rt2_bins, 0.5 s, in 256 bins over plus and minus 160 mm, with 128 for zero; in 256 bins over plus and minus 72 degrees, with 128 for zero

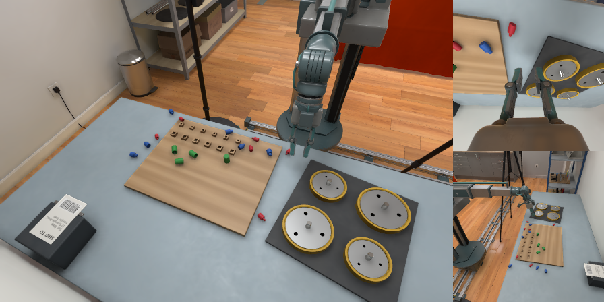R 865 51 80, 32 5 -95, -16 99 0, 24. Base. Camera 1369 97 633, -58 -32 -75, -41 91 -7

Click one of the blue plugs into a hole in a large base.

0 112 68 112 129 126 158 192 128 128 128
